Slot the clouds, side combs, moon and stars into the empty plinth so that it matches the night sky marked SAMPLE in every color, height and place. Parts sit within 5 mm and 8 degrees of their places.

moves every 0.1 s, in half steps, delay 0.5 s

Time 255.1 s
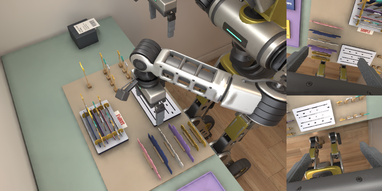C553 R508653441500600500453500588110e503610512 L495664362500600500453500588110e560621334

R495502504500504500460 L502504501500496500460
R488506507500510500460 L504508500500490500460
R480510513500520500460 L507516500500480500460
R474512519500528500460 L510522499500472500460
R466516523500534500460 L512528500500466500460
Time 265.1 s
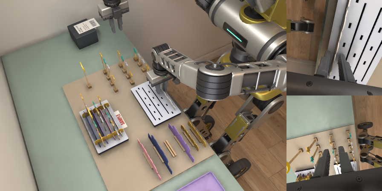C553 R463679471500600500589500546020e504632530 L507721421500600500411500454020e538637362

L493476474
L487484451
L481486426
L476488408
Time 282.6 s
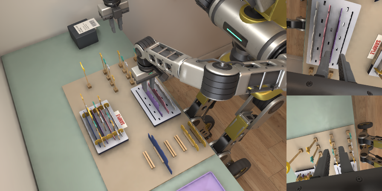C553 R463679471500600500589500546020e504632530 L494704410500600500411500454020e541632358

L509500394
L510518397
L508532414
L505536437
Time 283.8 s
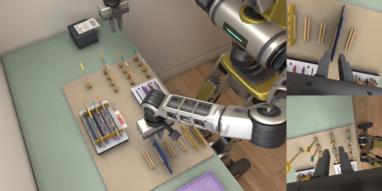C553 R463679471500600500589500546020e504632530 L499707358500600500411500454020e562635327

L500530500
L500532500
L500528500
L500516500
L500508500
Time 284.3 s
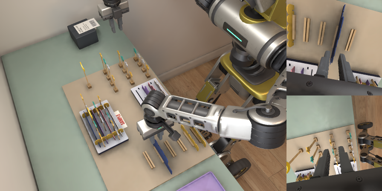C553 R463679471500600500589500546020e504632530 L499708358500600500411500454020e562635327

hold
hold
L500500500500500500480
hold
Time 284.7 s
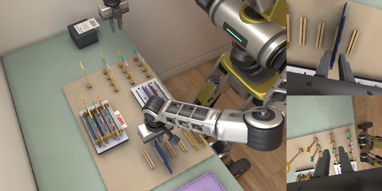C553 R463679471500600500589500546020e504632530 L499714358500600500411500454020e561638327

hold
hold
L500496500
L500486500
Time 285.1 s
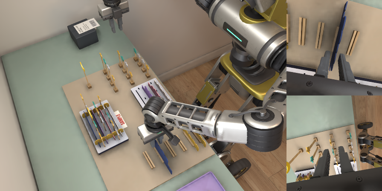C553 R463679471500600500589500546020e504632530 L499715358500600500411500454020e561639327

L500474504
L495466518e495476511
L491462540
L487466565
L481470585498500499500
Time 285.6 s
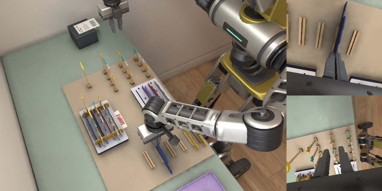C553 R463679471500600500589500546020e504632530 L499715358500600500411500454001e561639327

L478476597
L476482599498500499500
L478490600498500499500
L478496600
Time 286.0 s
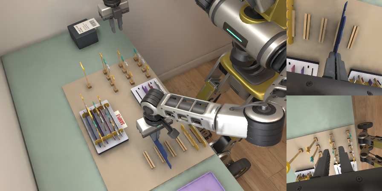C553 R463679471500600500589500546020e504632530 L498708362500600500411500454001e559634329

L478500597498500499500
L480500590
L486502574
L488504556499500502500
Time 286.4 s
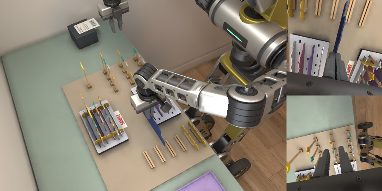C553 R463679471500600500589500546020e504632530 L493703382501600499411500454001e550632341

L491512532
L496520514e495504516
L498526503
L499522502
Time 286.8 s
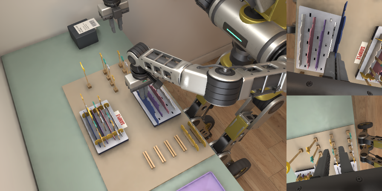C553 R463679471500600500589500546020e504632530 L489702402502600497411501454001e541633357

L500514500
hold
hold
hold
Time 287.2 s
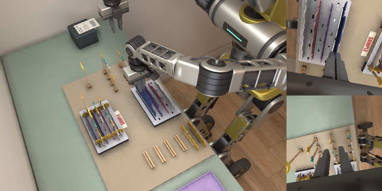C553 R463679471500600500589500546020e504632530 L487705411502600497411500454001e538635364

L501504498
L501506498
L501508498
L500506500
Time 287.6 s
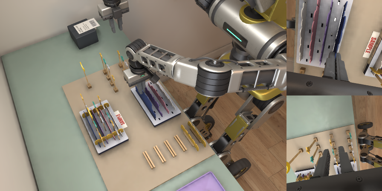C553 R463679471500600500589500546020e504632530 L487708411501600497411500454001e538636365

L503504502
L505502503
L498500499
L493502496
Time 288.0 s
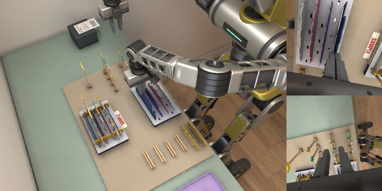C553 R463679471500600500589500546020e504632530 L487709410501600497411500454001e538636364

L496504500
L500504504
L501506503503500502500
L503506499505500503500
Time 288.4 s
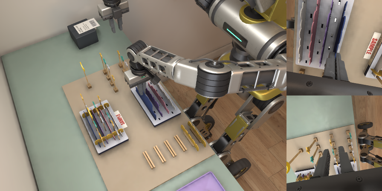C553 R463679471500600500589500546020e504632530 L487709411501600497411499454001e538637364

hold
hold
hold
L500504500
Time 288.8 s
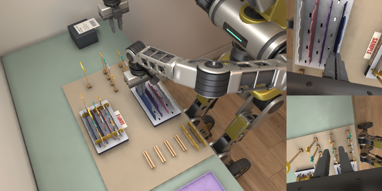C553 R463679471500600500589500546020e504632530 L487710411501600497411500454001e537637365

L501508498502500501500
L501508498
L501506498
hold
L500500500501500498519
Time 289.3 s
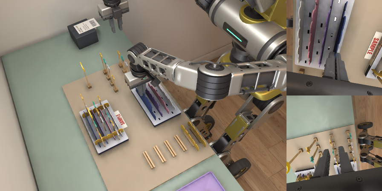C553 R463679471500600500589500546020e504632530 L487711411500600499411500454001e538638363

L500500500
hold
hold
L500498500
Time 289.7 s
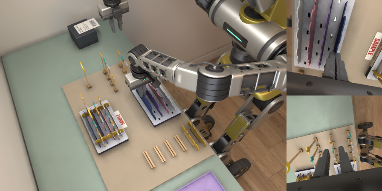C553 R463679471500600500589500546020e504632530 L487712410499600500411499454001e538638362

L500486500
L500472500
L498462499
L501458498
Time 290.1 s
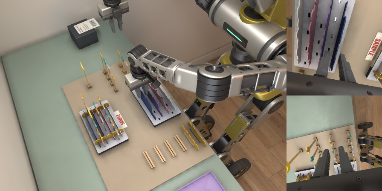C553 R463679471500600500589500546020e504632530 L487712411500600500411500454020e538639362

L508468491
L519482481
L537492465
L554496447
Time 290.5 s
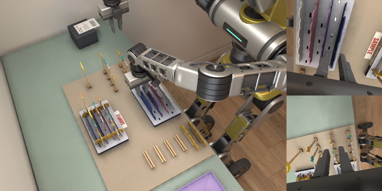C553 R463679471500600500589500546020e504632530 L487709410500600500411500454020e538637362

L567500434
L573502428
L574504426e559482424
L575508425e566482428
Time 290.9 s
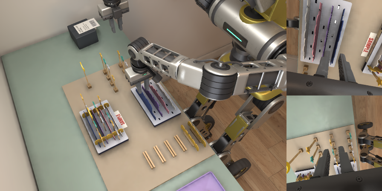C553 R463679471500600500589500546020e504632530 L489703408500600500411500454020e540633359

L574518426e565494432
L570528429
L568536432
L565542437
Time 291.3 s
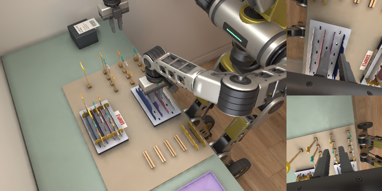C553 R463679471500600500589500546020e504632530 L503702395499600500411500454020e549629343

L552542448
L539540461
L521534478
L507526493
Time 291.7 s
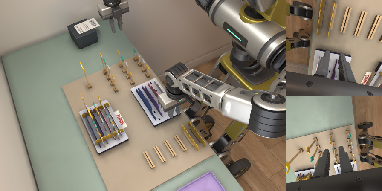C553 R463679471500600500589500546020e504632530 L518706379499600501411500454020e564628328

L500514500
hold
hold
hold
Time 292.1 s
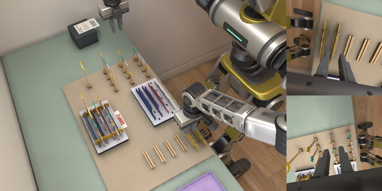C553 R463679471500600500589500546020e504632530 L530715368500600501411500454020e575632319

L498512499
L498522499
L500526500
L500520500
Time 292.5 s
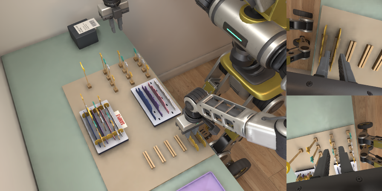C553 R463679471500600500589500546020e504632530 L531718367500600500411500454020e575634318

L500514500
Le494496506
hold
hold
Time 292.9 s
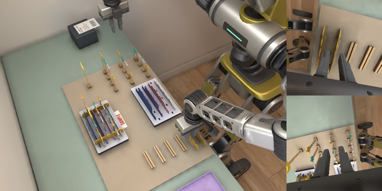C553 R463679471500600500589500546020e504632530 L531722367500600500411500454020e574636318

hold
L500500500500500500480
hold
hold
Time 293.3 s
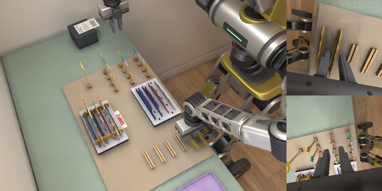C553 R463679471500600500589500546020e504632530 L531724367500600500411500454020e573637319

hold
L500492500
L500478500
L496464507500504500500
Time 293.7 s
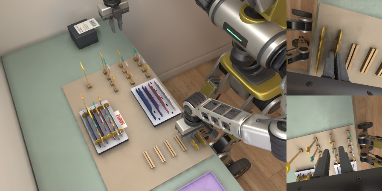C553 R463679471500600500589500546020e504632530 L531724367500600500411500454001e573636319

L489460517500512500500
L480460530500522500500
L472460544500530500500
L466458552500534500500
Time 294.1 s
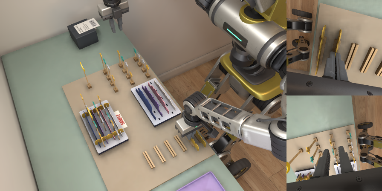C553 R463679471500600500589500546020e504632530 L531723367500600500411500454001e573636319

L464458555500536500500
L464458555500538500500
L465458554500538500500
L463462554500538500500e460486543
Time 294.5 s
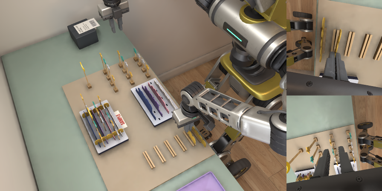C553 R463679471500600500589500546020e504632530 L528714372500600500406500465001e572632320

L460468558500538500500e460486548
L461474560500538500500
L460482562500538500500
L459486564502538501500
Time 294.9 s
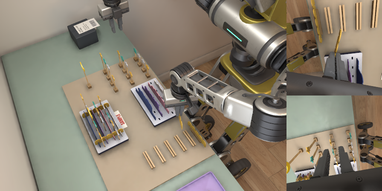C553 R463679471500600500589500546020e504632530 L520705384500600500400500492001e563629328

L457486563501538503500
L457488563499538502500
L459488564500538500500
L459488564502538501500
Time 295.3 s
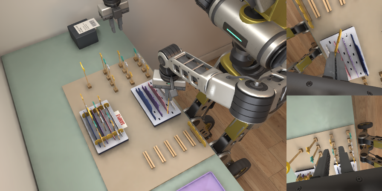C553 R463679471500600500589500546020e504632530 L512698396501600500402501521001e554626338

L458488561502538501500
L463498554500538500500
L471514545499538502500
L482536529499536502500
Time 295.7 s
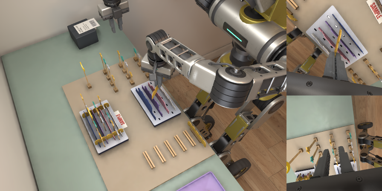C553 R463679471500600500589500546020e504632530 L502696410500600500412501548001e545628351

L490554512502536501500
L496562502502532501500
L500560500500526500500
L502550501500516500500
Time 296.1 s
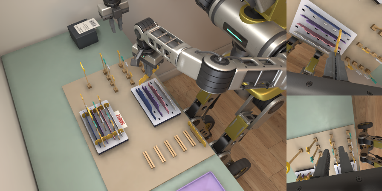C553 R463679471500600500589500546020e504632530 L494694423501600500429501571001e539632365

L500538500
L500524500499502502500
L500510500
hold
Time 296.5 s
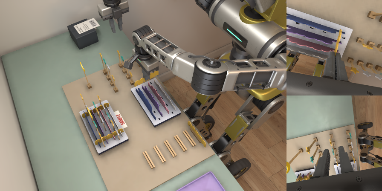C553 R463679471500600500589500546020e504632530 L492706425500600500449500586001e536639369

hold
hold
L498502499
L496504500
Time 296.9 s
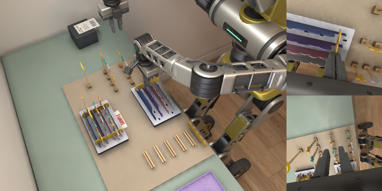C553 R463679471500600500589500546020e504632530 L492713425500600500454500589001e535644369

L497506501
L500506500
L500508500
L500510500e501496503
L500510500e500496504
L500508500e500502500
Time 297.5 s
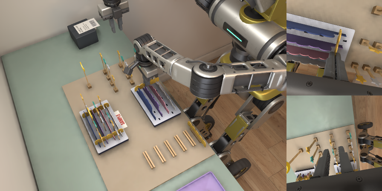C553 R463679471500600500589500546020e504632530 L492713425500600500454500589001e535644370

L500510500
L500510500
L500510500
L500510500
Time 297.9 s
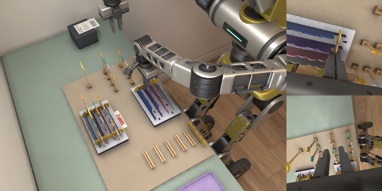C553 R463679471500600500589500546020e504632530 L492715425500600500454500589001e535644370

hold
hold
L500502500500500500519
hold
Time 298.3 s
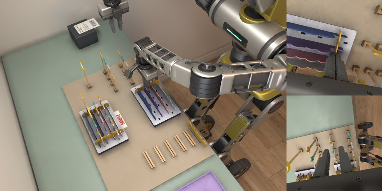C553 R463679471500600500589500546020e504632530 L492717425500600500454500589001e535645370

hold
hold
L500498500
L500486500
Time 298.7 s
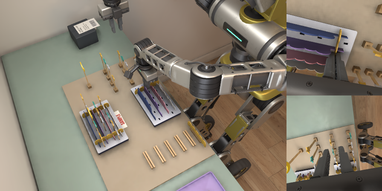C553 R463679471500600500589500546020e504632530 L492718425500600500454500589001e535646370

L501472498
L505462496500496500500
L513460491500490500500
L524466485500480500500
L536472478500472500500
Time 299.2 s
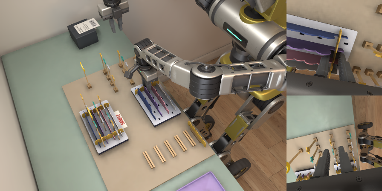C553 R463679471500600500589500546020e504632530 L492719425500600500454500589020e535646370

L542474472500466500500
L544474469501464498500
L543480466501464498500
L542486465501464498500
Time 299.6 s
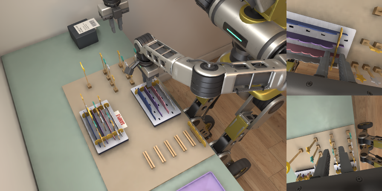C553 R463679471500600500589500546020e504632530 L493711424500600500451500587020e536641368

L539496458500464500500
L536502455498464499500
L534506451499464497500
L534508451501464498500e530486457
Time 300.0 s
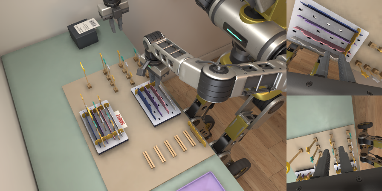C553 R463679471500600500589500546020e504632530 L501705419499600500432500573020e539635359

L534510451500464500500
L534510451500464500500
L534510451500464500500
L533508450500464500500
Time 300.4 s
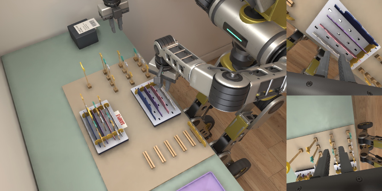C553 R463679471500600500589500546020e504632530 L510704410499600500415500552020e545631349

L534508451498464499500
L534510451499464497500
L534510451501464498500
L534510451500464500500
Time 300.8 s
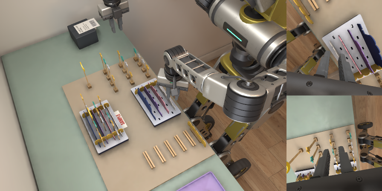C553 R463679471500600500589500546020e504632530 L518706399500600500404500527020e552629339

L534510451500464500500e547494468
L533510452498464499500e547496468
L531514456498466499500e543504471
L529520462500470500500e537510476
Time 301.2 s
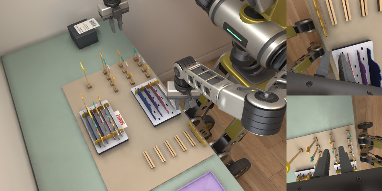C553 R463679471500600500589500546020e504632530 L525708389500600500400500500020e560628331

L524524470500476500500
L516528479500482500500
L509528489500490500500
L502524497
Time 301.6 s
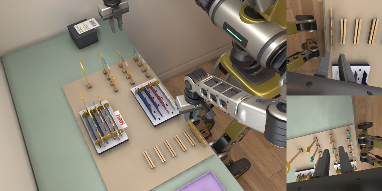C553 R463679471500600500589500546020e504632530 L532710378500600500404500473020e571628323

L501514498
hold
L500500500
hold
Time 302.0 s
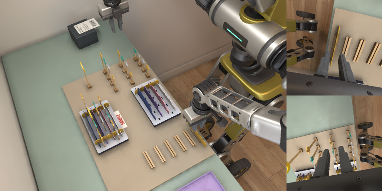C553 R463679471500600500589500546020e504632530 L537715371500600500411500455020e577631318

hold
hold
L500512500
L500524500
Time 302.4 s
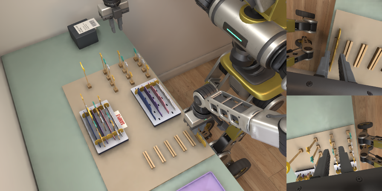C553 R463679471500600500589500546020e504632530 L538718371500600500411500454020e577633318

L499526502
L499520502
L500514500
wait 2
L500500500500500500480
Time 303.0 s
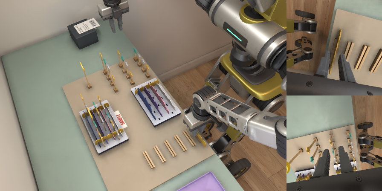C553 R463679471500600500589500546020e504632530 L538722371500600500411500454020e576634318

hold
hold
hold
L500498500
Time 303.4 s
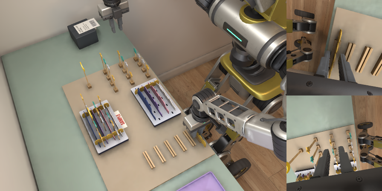C553 R463679471500600500589500546020e504632530 L538724371500600500411500454020e574636318

L500486500
L500472500
L496468502500506500500
L491472506500512500500
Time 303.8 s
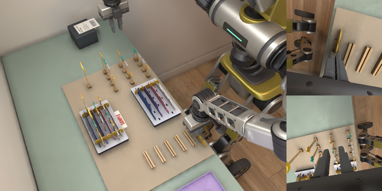C553 R463679471500600500589500546020e504632530 L538724371500600500411500454001e574636318

L486478510500520500500e490480512
L483484515500528500500e479488518
L478486519500534500500e475496517
L475488520500536500500e476496515
